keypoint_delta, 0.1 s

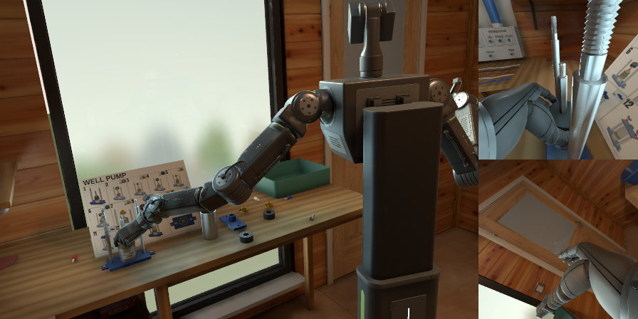R 745 194 1548, -78 -12 61, 59 16 79, 81, tips 13 -10 103, 18 89 104, 3 90 105, -11 90 102, -24 88 86. L -444 577 1170, -38 80 47, 78 -1 63, 37, tips 13 -5 105, 13 -71 106, 5 -38 53, -9 -36 47, -18 -35 43. Base. Camera 656, -2 26 97, 100 8 0

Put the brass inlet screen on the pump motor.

R500500500 L500501500505500504495500496t500504500i500496500m500500501r500500500l500500500 B500500500
